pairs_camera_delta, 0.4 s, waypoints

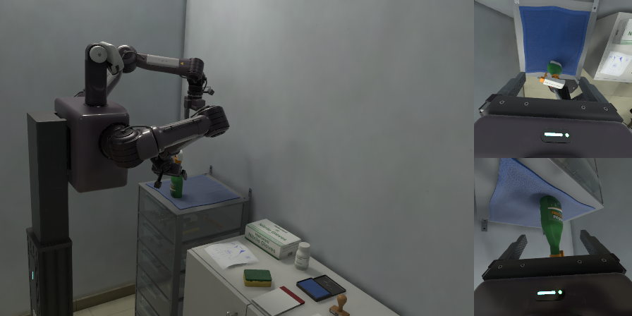R -283 75 1965, 7 33 94, -98 -15 13, 110. L -197 -152 2037, -9 95 31, 58 30 -76, 110. Camera 916, 9 -95 -31

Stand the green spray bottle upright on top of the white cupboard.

R: position x=-7 y=+1 z=+7 rotation rx=+1.4 ry=-0.6 rz=-1.0 | L: position x=+0 y=+0 z=-1 rotation rx=+0.1 ry=+0.0 rz=+0.0
